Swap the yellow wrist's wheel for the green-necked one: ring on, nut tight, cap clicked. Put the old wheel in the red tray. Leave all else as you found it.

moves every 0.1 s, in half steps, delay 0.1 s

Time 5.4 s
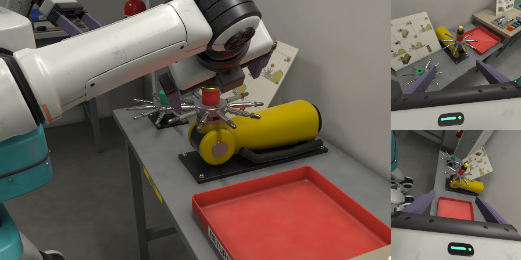C526 R503558405500560580592468524128e438534318 L437567513574563478484486402128e343576561

hold
R500494500 L500494500
R500480500e500482500 L500480500e500482500
R500464500e500462500 L500464500e498464499
R500454500e500454500 L500452500e500454500
R500450500e502454501 L500450500e504452502
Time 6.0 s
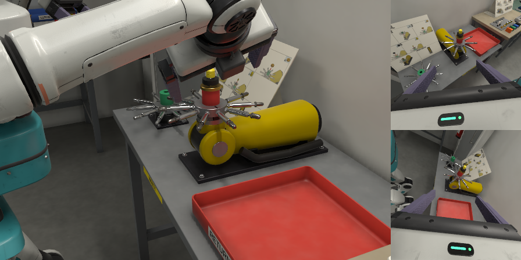C526 R503551405500560580592468524128e438528318 L437559513574563478484486402128e344569561

R500452500e502456501 L500452500e504454502
R500462500e500458500 L500462500e498460499
R500476500e498466499 L500476500e493472497
hold
hold
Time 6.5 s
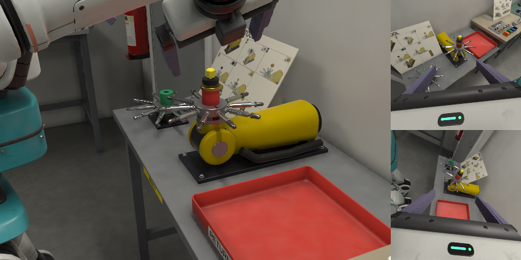C526 R503542405500560580592468524128e438519318 L437551513574563478484485402128e343560561

hold
hold
hold
B500500496
B501500483
B502500465
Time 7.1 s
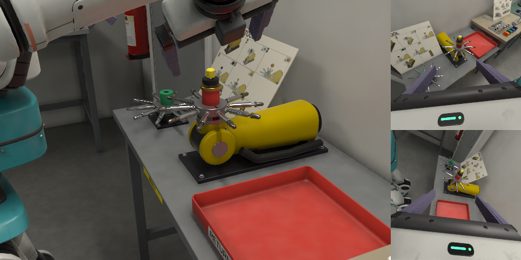C526 R503542404501560580592468523128e436518317 L438551513574563477483486403128e346560562

R501500496 L501500496 B503500450
B503500444
B503500446
B502500456
B501500472
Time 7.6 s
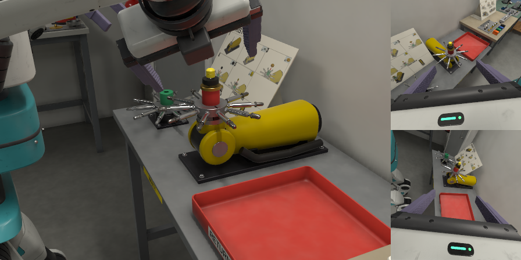C526 R497542381516560579595468505128e414519309 L453551500569563464465486408128e373560566

R500500502 L500500502
R499500504
hold
hold
L500500500
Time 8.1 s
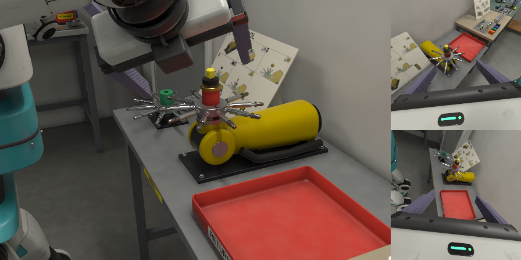C526 R495542378518560578595468502128e412518308 L455551498568563462462485409128e375560566

hold
hold
R501508518501496506460 L512508516504496503460
R503518541502492512460 L523516534507492507460
R505528568499490518460 L536524551512486516460
R504532586498488522460 L544530566515480521500
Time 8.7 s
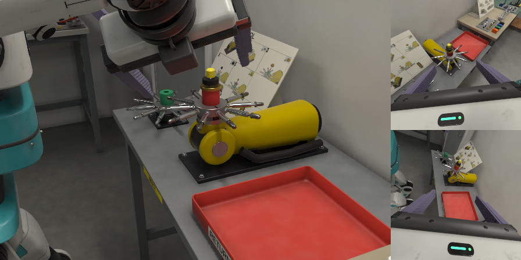C526 R496544382513560579596472505118e416519308 L457553502567566465465487407128e376560566

R504534598496490524460 L546534575518476525460
R504534600492492523460 L546534575518474527478
R502530598489496518464 L545532572516474525500
R505526594487500516500 L542530566514478523500e535468496
R508522597486504514500 L532522552510484516500e523468498
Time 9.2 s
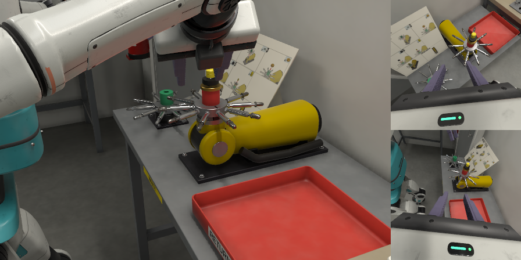C526 R497554411492567574599495514046e452536315 L471563522553585492489497401066e391551564

R512518601484508512500 L522514536505490509500
R513514606482514509500 L511508518501496504500
R513510606481520507500 L503500507
R513508606481524505500 L500498500
R513506606483528503500
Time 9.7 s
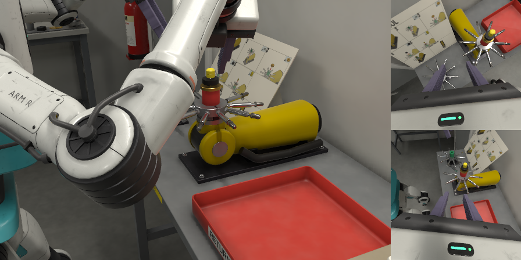C526 R501558439493577563600507502046e480549344 L476565529547588498495500400066e393549564

R513506606484532501500
R511506603486536502500
R509506603486542502500
R505510602486546500500
R500516597484550497500
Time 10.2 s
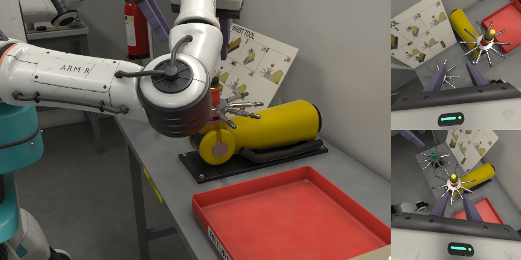C526 R504559464508586551596508472046e490544369 L476565529547588498496500400066e393549564

R496520588484550497500
R493518568488542498500
R493516543492530499500
R497512518496516499500
hold
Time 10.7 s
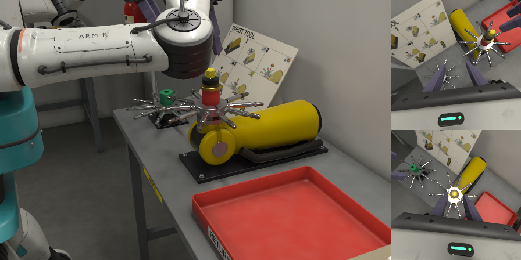C526 R503564486526591531576500435046e491535398 L476565529547588498496500400066e393550564

R500502500
R500500500500500500500
hold
hold
R503522507
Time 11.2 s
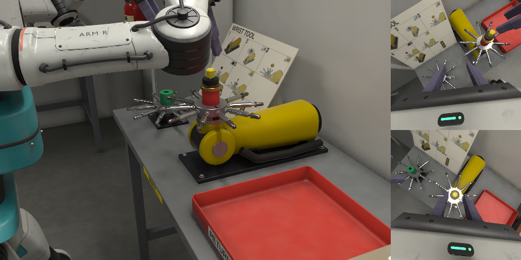C526 R503564486527591531576500435046e491535398 L476565529547588497495500400066e393550564

R506542511
R506550511
R505548509
R503540505
R502532502
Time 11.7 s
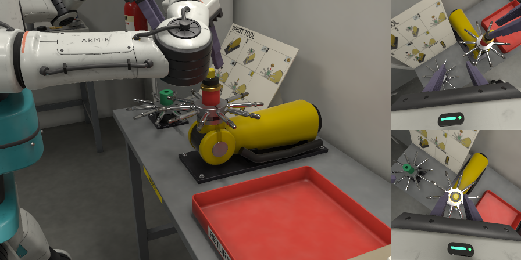C526 R504575488527591531576500435046e491541398 L476565529547588497495500400066e393550564

R500518500
R500506500
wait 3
R500500500500500500460
R500500500500500500460
R500500500500500500460
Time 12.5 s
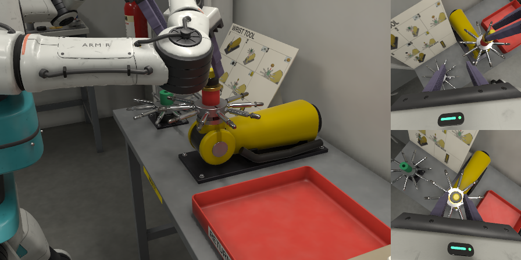C526 R504578488527591531576500435046e491543397 L476565529547588497495500400066e393550564

R500500500500500500462
hold
hold
R498490500 L506500491502510502500
R498470500 L516500474501530504500
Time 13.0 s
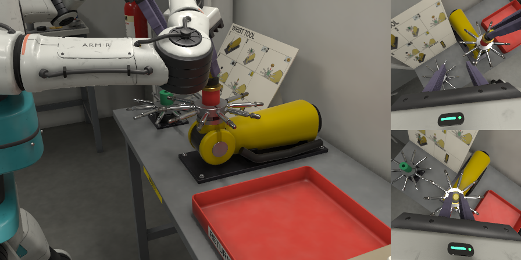C526 R504578488527591531576500435020e491543397 L476565528546589497493500400066e394549564

R497450495 L525502458503552509500
R498452486500502500500 L529504448504570511500e550476480
R498466461 L531506446506582513500e553470476
R494486426500504500500 L529504450506586511500e558458471
R489510407500506500500 L524502453509586510500e556452467
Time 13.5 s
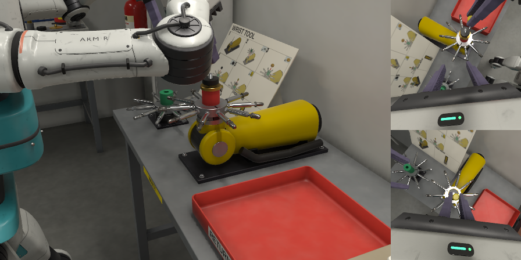C526 R503568480528591531575500433020e492539391 L483566515526593475433499426066e407543557

R490538403498508502500 L523502459513586508500e559448459
R493560408498508502500 L523504461513586506500e559440451
R494572412498508502500 L522506463514586502500e555442446
R494576416500508502500 L524504467514586500500e551444439
R493580422500508502500 L524504467514586498500e550452433
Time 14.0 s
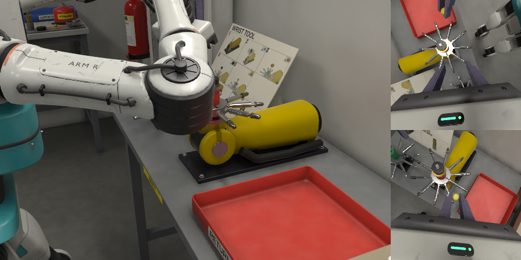C526 R501581457530591529570500429020e490547371 L489567505502597475400500491066e420530546

R491586432498508502500 L526506468515586496500e542460432
R487592441498508500500 L528508468513586494500e540470432
R480598460500510500500 L530510468513586492500
R470600487500510500500 L532514465512586490500
R463596516500508500500 L534520463510584487500
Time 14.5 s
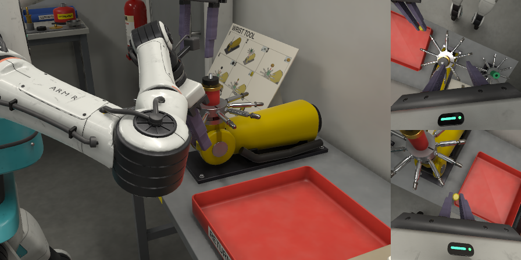C526 R496609442532591526563500422020e481559351 L497570495492599493431500572066e433521524

R457586541500508500500 L534528463508584487500
R454576559500508500500 L530538468506572489500
R454566571500508500500 L520544479504552490500
R454556582500506500500e498548597 L512546490501532494500
R455550586500506500500e494540600 L505544497
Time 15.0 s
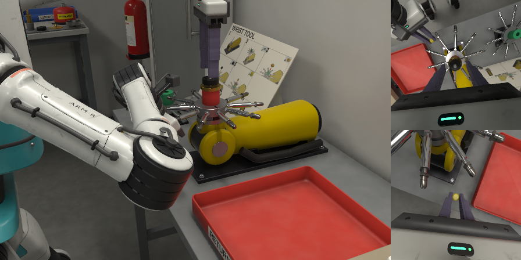C526 R485628456533591523557500418020e481572365 L503579488499600500480499598066e436524518

R460544583500506500500 L500532498
R464538573502504500500 L500514500
R473534552502502500500
R485532528
R494526509
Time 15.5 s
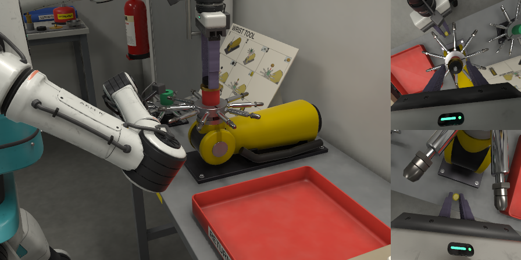C526 R476640476535591522554500416020e477582390 L504585488500600500483500598066e436527519

hold
R502502500
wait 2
R502502500500502500526 L500500500500500500460
L500500500500500500460
R500502498500500500500 L500500500500500500460
